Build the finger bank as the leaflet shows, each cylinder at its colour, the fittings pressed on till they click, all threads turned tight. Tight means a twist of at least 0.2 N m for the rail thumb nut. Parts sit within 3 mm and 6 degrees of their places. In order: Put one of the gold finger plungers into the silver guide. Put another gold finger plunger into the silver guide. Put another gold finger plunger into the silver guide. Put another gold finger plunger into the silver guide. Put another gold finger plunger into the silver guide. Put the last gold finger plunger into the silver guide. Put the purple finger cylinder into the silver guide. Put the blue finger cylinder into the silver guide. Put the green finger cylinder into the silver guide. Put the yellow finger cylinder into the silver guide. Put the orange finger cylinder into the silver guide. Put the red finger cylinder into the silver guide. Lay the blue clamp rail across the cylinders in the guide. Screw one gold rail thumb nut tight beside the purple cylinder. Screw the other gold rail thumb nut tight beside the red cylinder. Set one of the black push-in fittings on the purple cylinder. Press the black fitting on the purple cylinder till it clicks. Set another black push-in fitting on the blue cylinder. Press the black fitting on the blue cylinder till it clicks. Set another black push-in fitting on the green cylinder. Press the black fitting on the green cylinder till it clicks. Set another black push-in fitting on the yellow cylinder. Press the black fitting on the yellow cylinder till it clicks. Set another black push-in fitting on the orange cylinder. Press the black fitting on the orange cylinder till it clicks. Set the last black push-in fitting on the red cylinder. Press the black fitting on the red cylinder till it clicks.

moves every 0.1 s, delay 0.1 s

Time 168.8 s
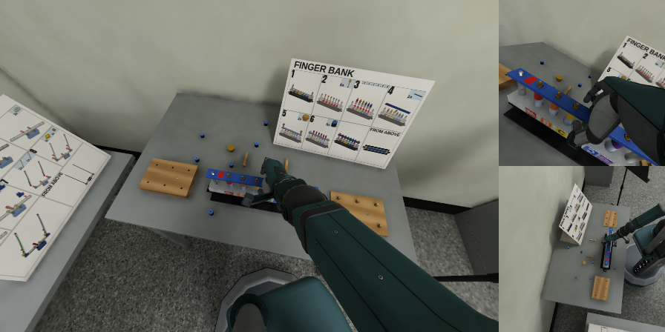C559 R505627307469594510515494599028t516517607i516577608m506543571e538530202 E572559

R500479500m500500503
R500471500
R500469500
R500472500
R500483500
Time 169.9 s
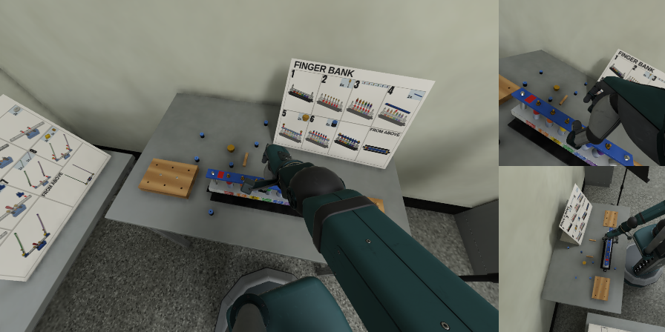C559 R505611307469594510515494599029t516517608i515578611m506543575e540529194 E572559

Rt501479516i499524514
Rt499476510i501518508
Rt499483503
Rt498492499i501504499
Rt498497499
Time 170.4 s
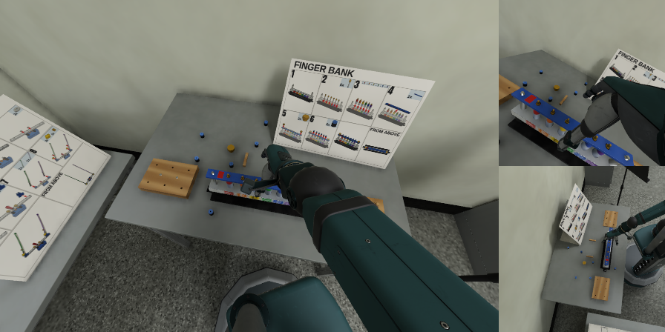C559 R505611307469594510515494599069t517489624i515603625m506543575e540529194 E572559

hold
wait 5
B499500501
B495500510
B488500525
R498500500 B480499541
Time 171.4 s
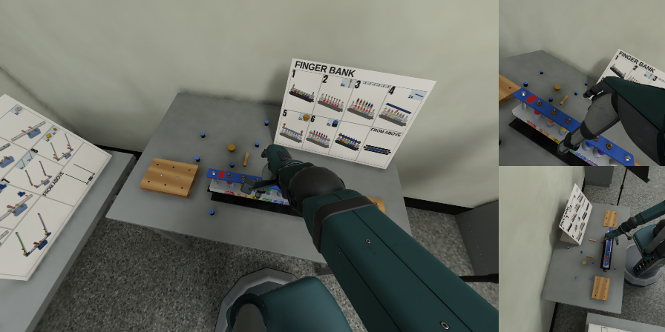C559 R505611307468594510515494599070t515488623i515603624m506543575e538529194 E572559

B473499555
B468498564
R499499499 B465498570
B465498570
B467498567
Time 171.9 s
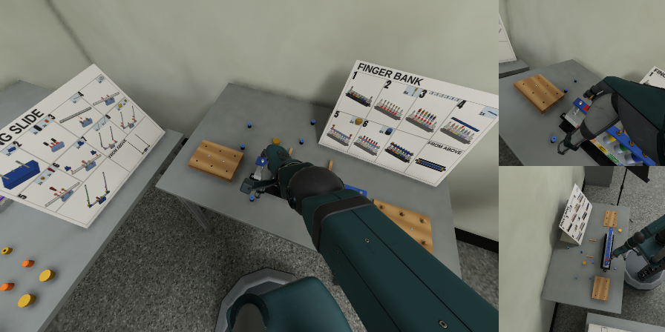C559 R505611307469594510515494599070t515488623i515603625m506543575e538529194 E572559

R501500500 B470498560
B476499548
B483499532
R502500500 B492500516
R502500500
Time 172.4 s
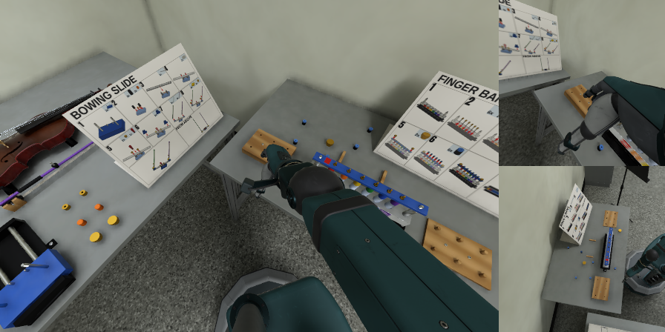C559 R505611307469594510515494599070t515488623i515603625m506543575e540529194 E573559

R502500500
hold
hold
hold
hold
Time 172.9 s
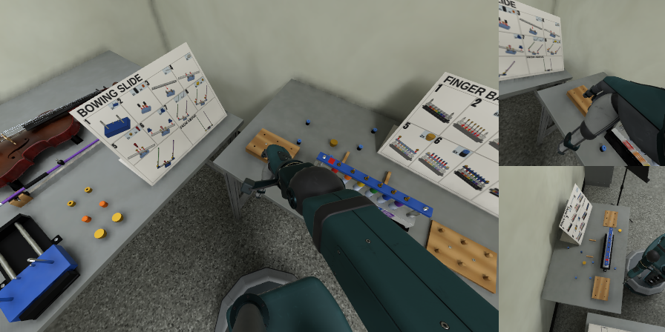C559 R505611307469594510515494599070t515488623i515603625m506543575e540529194 E572559

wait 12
E498499
E482497
E454492
E419486
E389480
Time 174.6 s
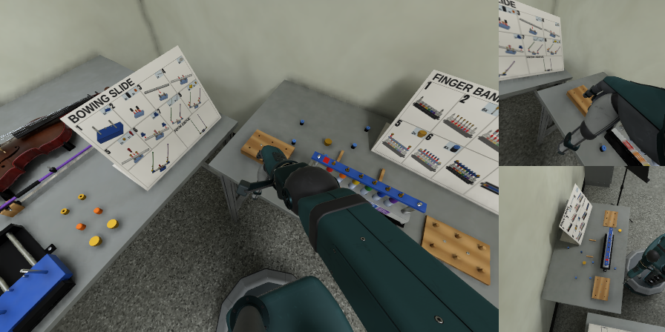C558 R497611307468594507504494600070t515488623i515603625m506543575e543530198 E567558

E370477
E368477
E383480
E412485
E448491
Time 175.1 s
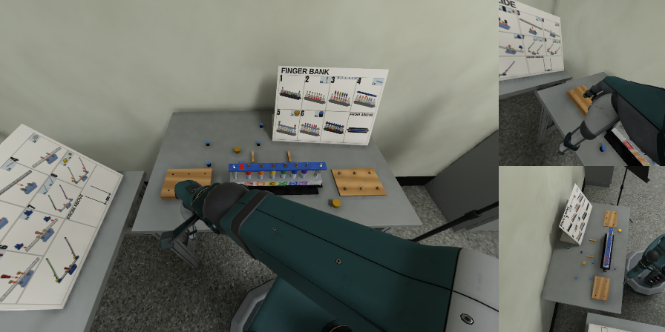C552 R450614290470594486444494583070t515488623i515603625m506543575e552532230 E530551

hold
hold
hold
hold
hold
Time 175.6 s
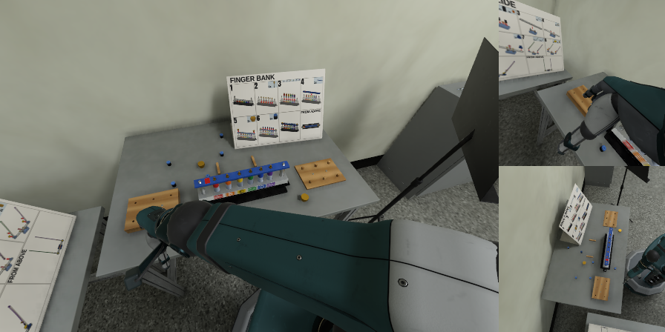C550 R442614283472594483434494575070t515488623i515603625m506543575e551533237 E522550

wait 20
R502500501t500502501i500498501
R510502507501502499500t500517502i500487501
R519504515501503498500
R530506523502505498500t500512501i500489500
R537508528503507497500t500505500i500491500
R542509530503508496500t500500498i500489500
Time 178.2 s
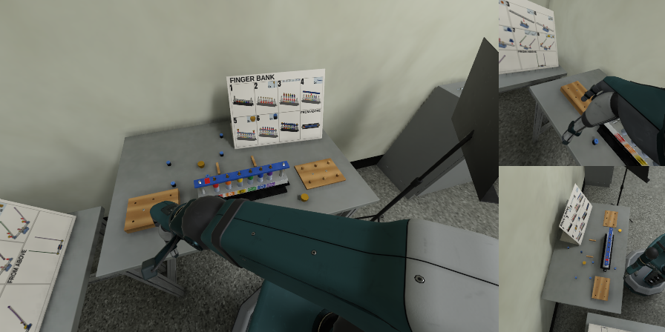C550 R452617290473595486438494579046t515504627i515589626m506543575e555533234 E522550

R544509531502509496500t500500498i500490500
R545509531502509496500t500506499i500490500
R546509530502509495500t500510500i500495500
R547509529502509495500t500510500i500495500
R548509529502510495500t500511500
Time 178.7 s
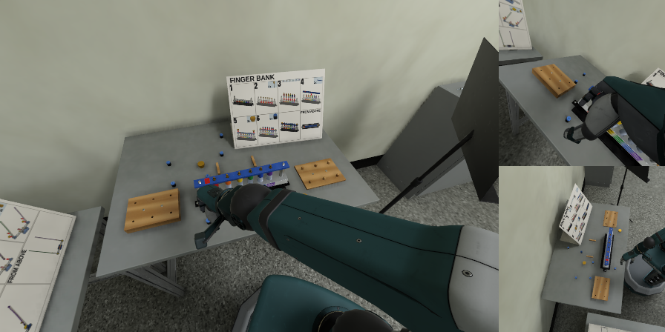C550 R474621305479597494451495587033t515511625i515575626m506543575e558534228 E522550

R548509528502510495500t500499500i500496500
R549509527502511495500t501505499i501491498m500500498
R550509526501511495500t500501499i500498499m500501500
R551510525501511495500t500509499i500494499m500500499
R551511524501511495500t500503501i499505501m500500501
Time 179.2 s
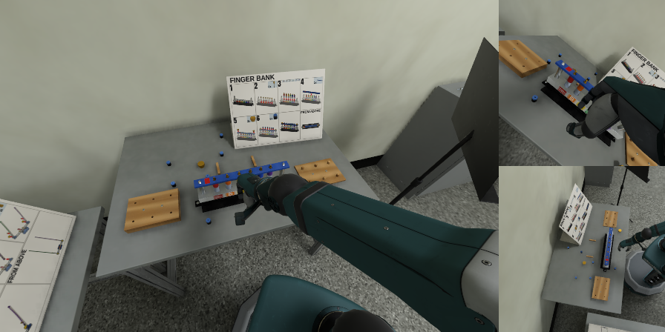C550 R498626318485599499468496595022t515518624i516568625m506544574e556534224 E522550

R552510523501511495500t500504500i500499500m500499500
R552511522500511495500t500499500i500505500m500500501
R552512521500511495500i500503500
R553513520500510495500t500499500
R553514518499510495500
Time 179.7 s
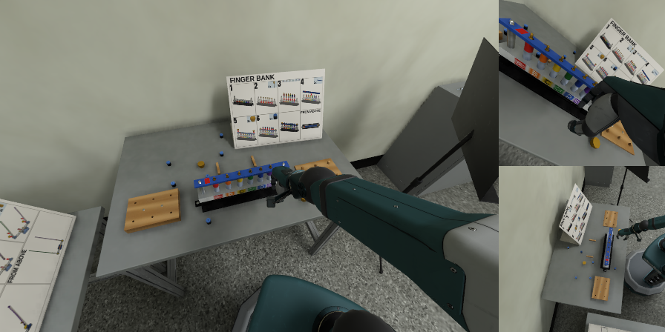C550 R523632329493600501487498599021t515521624i516572625m506543574e551533228 E522550

R552516517499510495500
R549519515499509496500
R538521511500507497500
R526521506500504497500
R515513503
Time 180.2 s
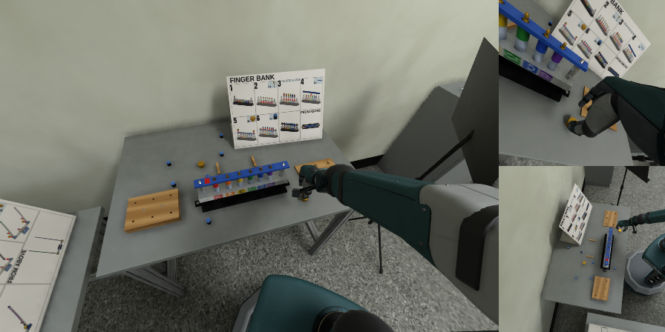C550 R545642336499600500502500600021t515521624i515572625m506543574e549533241 E522550

R507504501
hold
hold
hold
hold
R500511500
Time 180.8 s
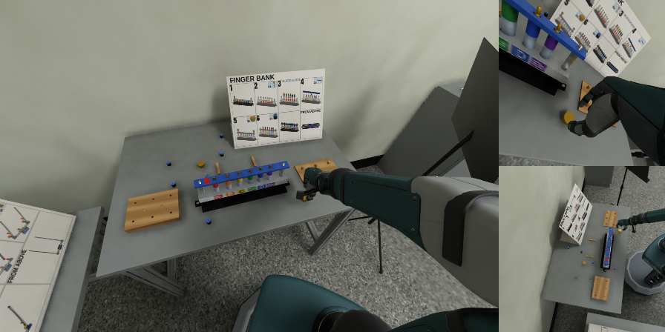C550 R548644337500600500503500600021t515521624i515572625m506543574e549533242 E522550

R500521501
R500523501
R500518500
R500510500
R500504500
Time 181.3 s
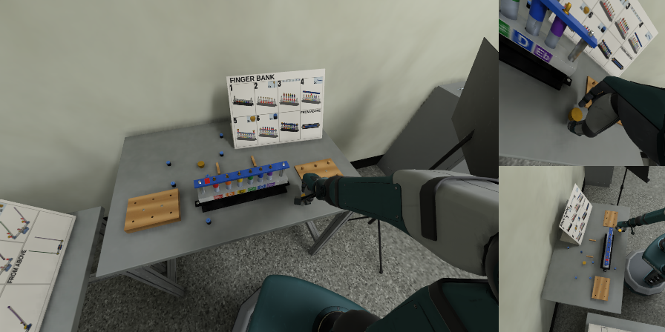C550 R548653337500600500502500600021t515521624i515572625m506543574e549534251 E522550

hold
hold
Rt500505500i500496500
hold
Ri500496500
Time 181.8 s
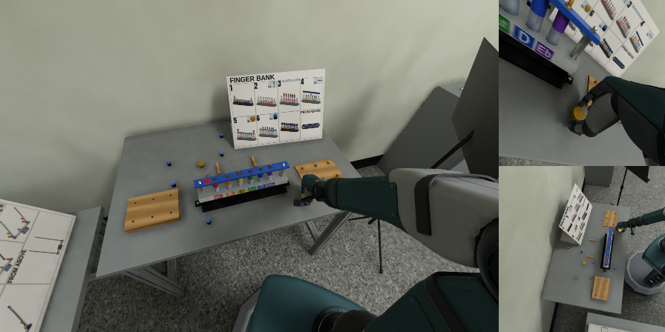C550 R548654337500600500503500600017t515525624i516570625m506543574e549534251 E522550

Rt500504500i500496500
Ri500496500
Rt500503500i500496500
Rt500501500i500499500
Rt500505499i500495499m500500498
Rt501509498i501491498m500500497
Rm500500497
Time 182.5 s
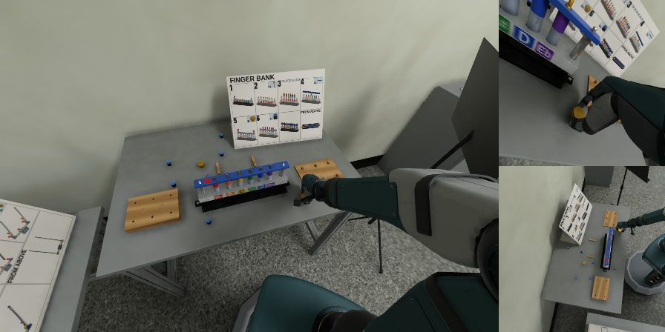C550 R548653337500600500502500600012t516528624i516566626m506544572e549534251 E522550

Rt500510498i501490498m500500497
Ri501490497m500500497
R500498500m500500497
R500490500t501511497m500500497
R500478500m500500497
R498465501m500500497
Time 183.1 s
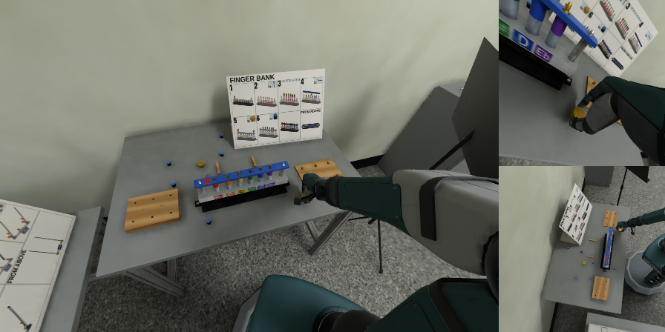C550 R547649337500600500502500600011t515528624i515565625m506544567e549533246 E522550

R496455504500499500500i501490497m500500497
R491452508500497500500
R485453511500496500500m500501498
R477459517500494500500
R470466522500492500500
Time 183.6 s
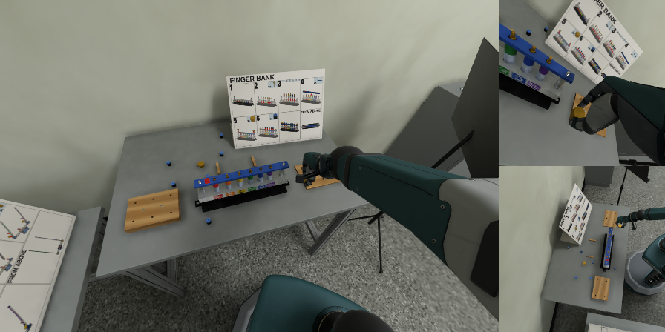C550 R541625342500600500496500600011t515529624i515565625m507545564e549533234 E522550

R466474525499492500500
R466481524499493501500
R473490519500495501500
R482499512501496500500
R491505505
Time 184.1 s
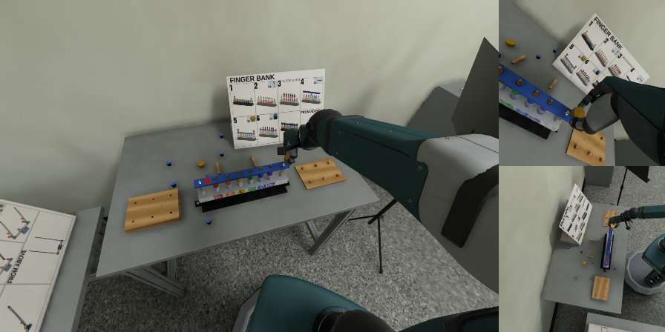C550 R528617352500600499485501599011t515529624i515565625m507545563e548533243 E522550

R496506501
R499504500
hold
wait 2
R500501500
R499502500
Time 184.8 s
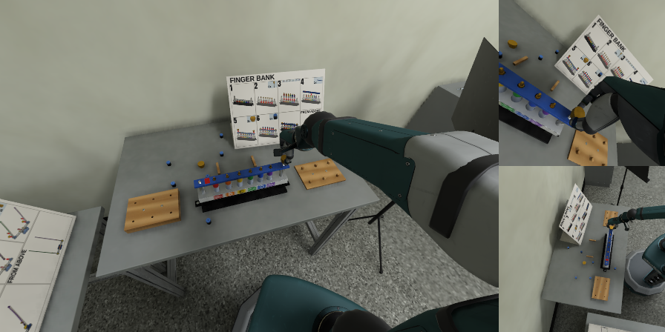C550 R527619353500600500484500599011t515529624i515565625m507545563e548533244 E522550

R499503499
R500503499
R500503500
R500503500
R500503500
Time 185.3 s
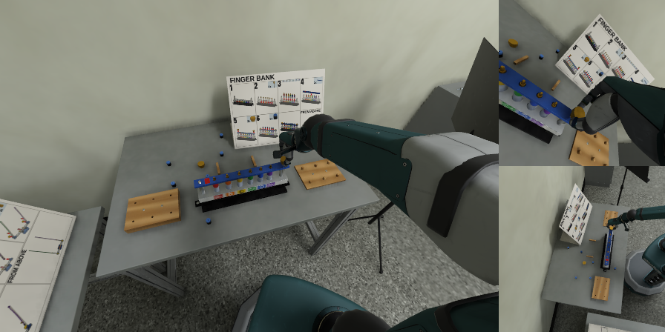C550 R526621353500600500484500599012t515528624i515565625m507545563e548533245 E522550

R500503500
Rt500510497m500500499
R500502500
hold
hold
R500500500500500500500
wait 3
Rt500509498i502491498
Rt500504499i501496499
Rt500499500i500501500
Rt500498500i499502500
hold
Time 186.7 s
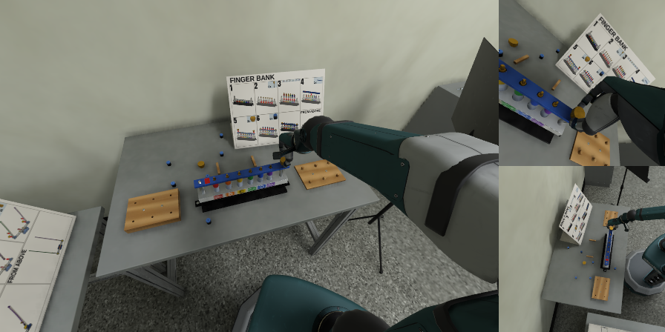C550 R526621353500600500484500599014t515527624i515567625m507545562e548533245 E522550

R507500491500502500500
R516500481500503500500
R519500486500504500500
R516501502499504500500i502490499
R503501518499501500500i502490498
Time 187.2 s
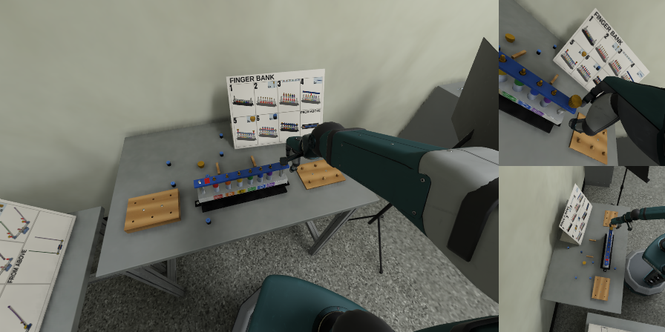C550 R532621349500600500490500599016t515526624i515569625m507545562e548533241 E522550

R490501526500498500500i501498499m500499505
R479500521500495500500t500499500i500502500m500498507
R472500513500494500500m500498507
R473500501501494500500t505504500m500500505
R479500491501495500500t512512500m500501503
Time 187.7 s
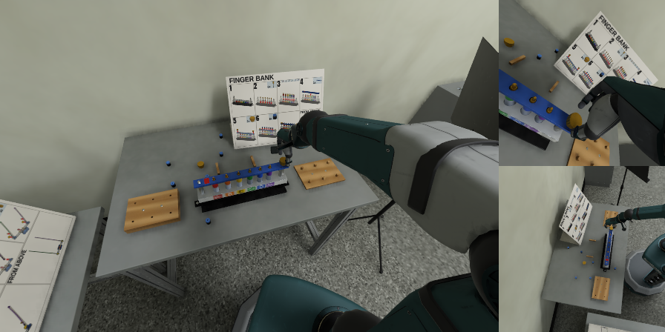C550 R523622357500600499482501598029t507511624i515568625m507542570e546534250 E522550

R494500482501499500500t512518500
R511500476500502501500t505510499m500500501
R522499479500505501500t500501500m500500502
R527500487500506500500t498498500
R528501497499506500500t497497500
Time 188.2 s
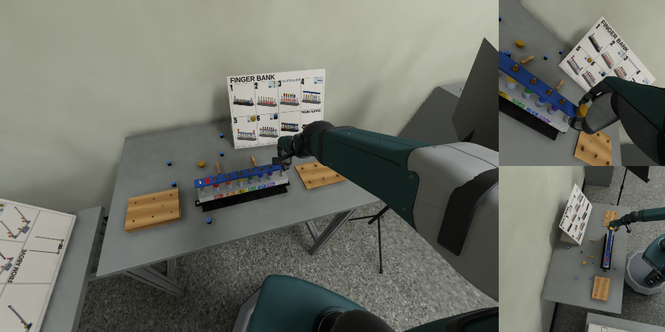C550 R528621348500600501485499599021t517527624i516582626m507543573e549533240 E522550

R524501506499505500500i499484499
R507501517t499499500i501484498
R491501526500499500500i500495499
R479500523500495500500i500501500
R472499514500493500500i500503501m499500501
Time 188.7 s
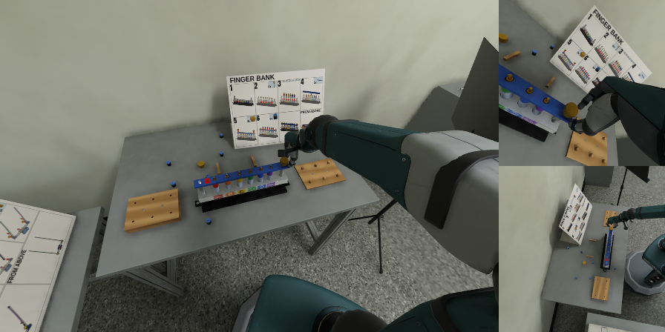C550 R528622356500600500486500599019t511521624i515566625m507543573e547533249 E522550

R473500501500494500500
R480500490501496500500t512513500
R494500482t512518499
R511500476500502500500t505510499
R522499479500505500500t500501500
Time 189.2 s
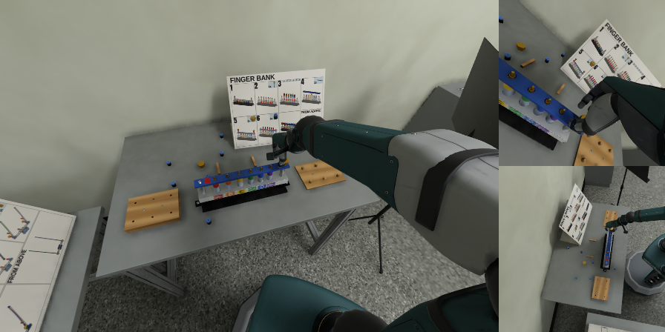C550 R523622351500600500481500598013t518527624i516568625m506543574e547533244 E522550

R527500487500507500500t498498501
R528501497499507500500
R524501506499505500500t498498500i499484498
R507501517i500484498
R491501526500498500500i500495499
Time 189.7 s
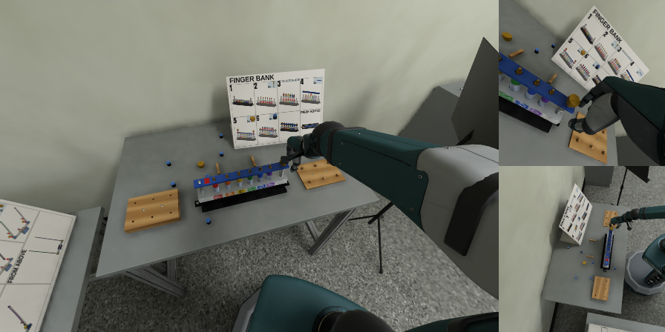C550 R532622352500600500490500599015t515525624i515568625m506543574e548533243 E522550

R480501523500495500500i500501500
R472500514500494500500
R473499501500494500500t504504500
R479500490501495500500t512512500
R494500482501499500500t512518499
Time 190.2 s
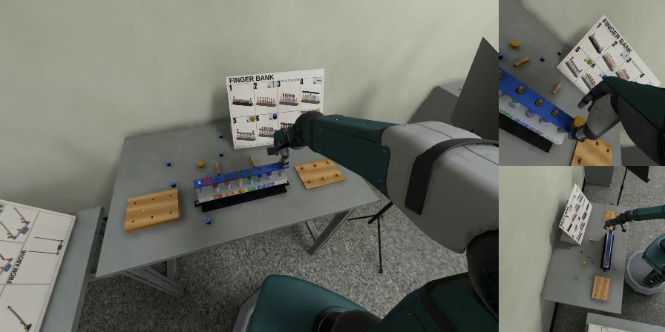C550 R521622356500600500480500598022t513519625i516568625m506543574e547533249 E522550

R511500476500502501500t505510499
R523499479500505500500t500501500
R528500486500506500500t498498500
R528501497499507500500
R523501507499505500500t498498500i499484499
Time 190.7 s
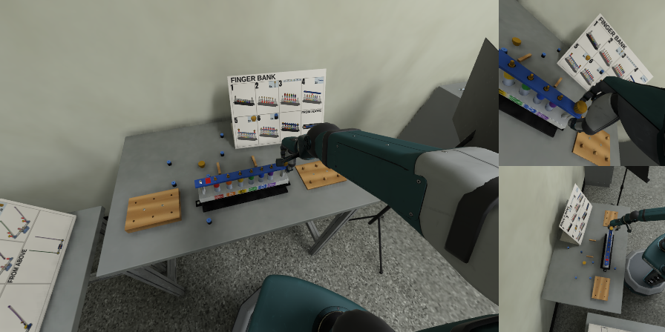C550 R530622348500600501488499599021t516526624i515580626m506543574e548533240 E522550

R507501518i500483498
R491501526499498500500i500494499
R480500522500495500500i500501500
R472500513500494500500
R473500500501494500500t504504500
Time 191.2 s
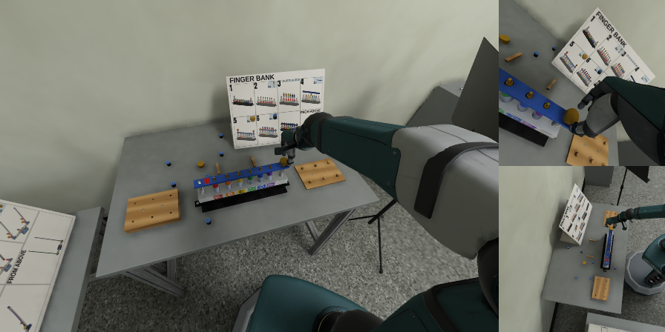C550 R525622357500600499484501599026t505514624i516568625m506543574e546534251 E522550

R479500491501496500500t512512500
R494500482t511518499
R511500476500502501500t504509499
R523499479500505500500t499501500
R528500487500506500500t498498500
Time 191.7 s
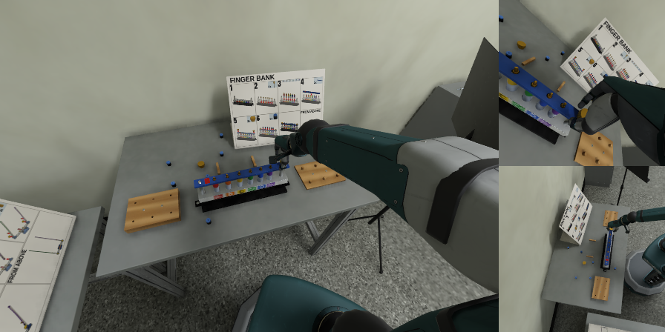C550 R525622349500600501483499599017t517527624i516575626m506543574e548533242 E522550

R527501498499506500500
R523501506499505500500t499498500i499484498
R507501517i500484498
R491501526500499500500i500494499
R480501522500495500500i500500501
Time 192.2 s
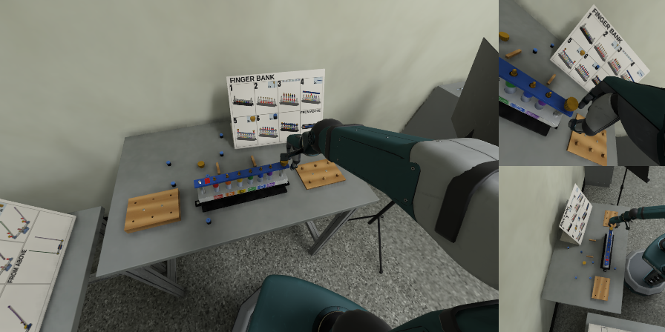C550 R531622355500600500488500599015t515525624i515566624m506543574e548533246 E522550

R472500513500493500500i500503501
R473499501500494500500t504505500
R480500491500496500500t511513500
R495500482t510518499
R511500476501502501500t504509499
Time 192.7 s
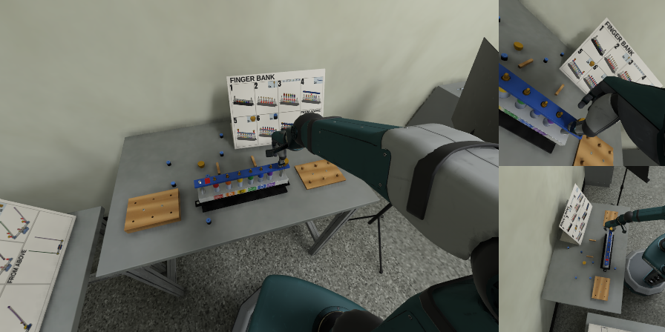C550 R522622353500600499480501598016t516525624i515569626m506543574e547533247 E522550

R522500479501505501500t500501500
R527500487500506500500t498497500
R527501497499506500500i499493499
R524501506499505500500t498498500i499484498
R513501508499503500500i501484498
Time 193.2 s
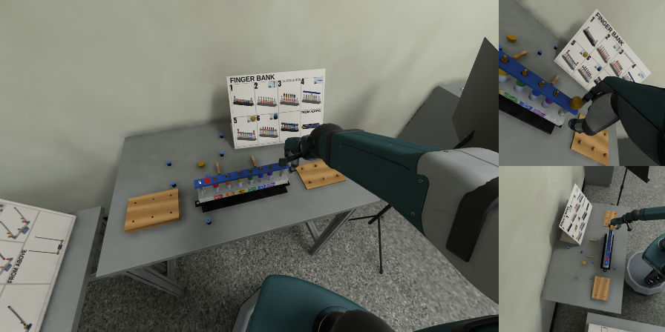C550 R532622349500600501489499599017t516525624i515571626m506543574e548533241 E522550

Ri500495499
Ri500501500
R502499500500500500500
hold
R495500510500499500500
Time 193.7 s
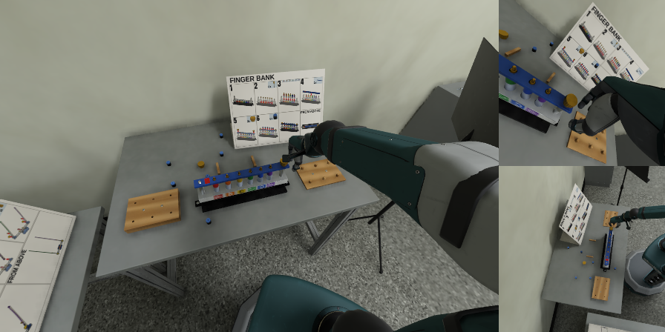C550 R534622350500600500490500600016t515525624i516568625m506543574e548533242 E522550

R486500520500497500500
R477501521500495500500
R471500514500494500500
R473499500501494500500t504504500
R479500490501495500500t512512500
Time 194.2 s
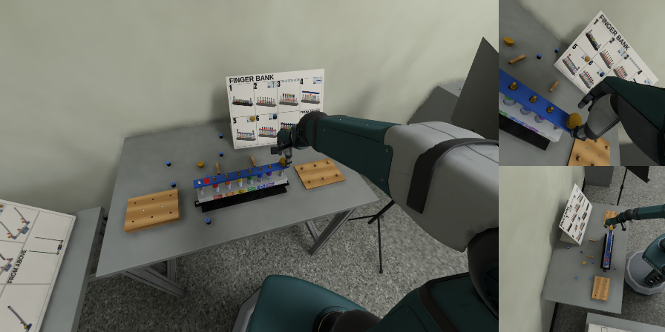C550 R523622357500600499481501598030t506511624i516568625m506543574e546534250 E522550

R494500482501499501500t513518499
R511500477500502501500t505510499
R522500479500505500500t500501500
R527500486499506500500t498498500
R527501497499507500500t498497500
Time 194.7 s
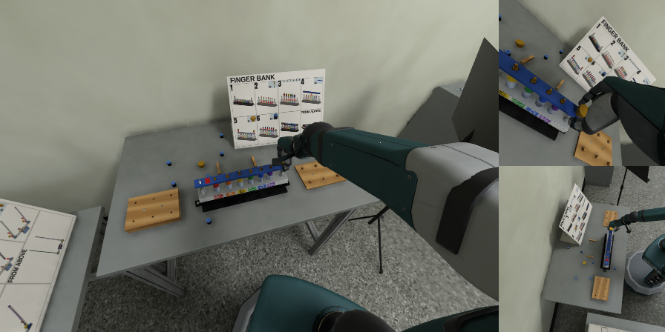C550 R528622348500600501485499599021t517527624i516582626m506543574e549533240 E522550

R523502506499505500500t498498500i499484499
R507501517i500484499
R492501526500498499500i500494499
R480500523500495500500i500501500
R472500514500494500500
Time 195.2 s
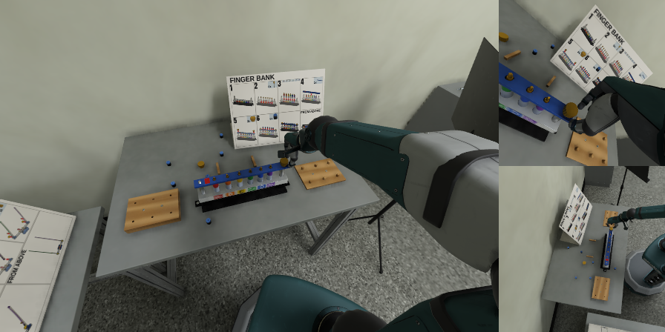C550 R528623356500600499486501599019t511521624i515566625m506543574e547533249 E522550

R473500501500494500500t504504500
R479500490501496500500t512512500
R494500482501499501500t513519499
R511500476500502501500t505510499
R523499479500505500500t500501500
